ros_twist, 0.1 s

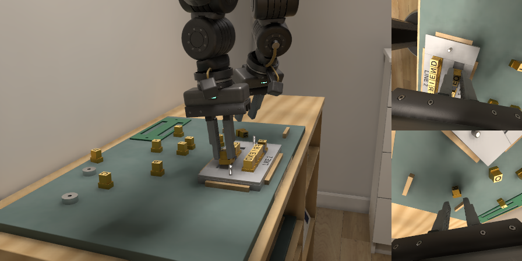R 462 -154 74, 35 -27 -90, 59 81 -1, 28. L 427 77 60, -12 -2 -99, 99 7 -12, 15. Base. Camera 165 732 307, 42 -86 -28, -90 -43 -3

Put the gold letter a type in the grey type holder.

right_twist: {linear: {x: -0.001, y: 0.001, z: -0.064}, angular: {x: -0.07, y: -0.16, z: 0.00}}
right_gripper: {position: 0.028}
left_twist: {linear: {x: 0.006, y: 0.000, z: -0.012}, angular: {x: 0.00, y: 0.00, z: 0.00}}
left_gripper: {position: 0.000}
cmd_vel: {linear: {x: 0.000, y: 0.000}, angular: {z: 0.00}}
